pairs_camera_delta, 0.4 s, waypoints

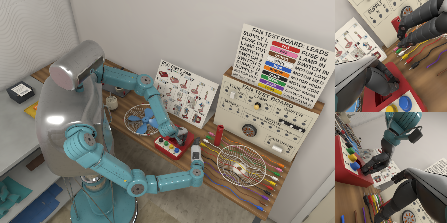R 163 213 1467, 29 4 96, -9 -99 7, 96, tips 15 -12 123, 21 106 124, 4 106 125. L 82 179 1548, 6 74 66, -61 55 -57, 3, tips 16 -34 124, 16 -59 125, 7 -45 64. Base. Camera 1281, 2 -70 -71

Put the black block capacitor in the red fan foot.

R: position x=+0 y=+0 z=+0 thumb thumb_x=+0 thumb_y=+0 thumb_z=+0 index index_x=+0 index_y=+0 index_z=+0 | L: position x=+3 y=+2 z=-2 rotation rx=-0.1 ry=+0.1 rz=-0.1 grip=-3 thumb thumb_x=+1 thumb_y=-5 thumb_z=-1 index index_x=+1 index_y=+5 index_z=-2 middle middle_x=+0 middle_y=+0 middle_z=+0
